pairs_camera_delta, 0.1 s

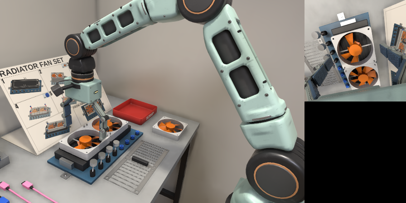R -222 97 724, -9 90 42, -89 -26 37, 134. Base. Camera 505, 9 -90 -42

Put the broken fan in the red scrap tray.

position x=+0 y=+3 z=+1
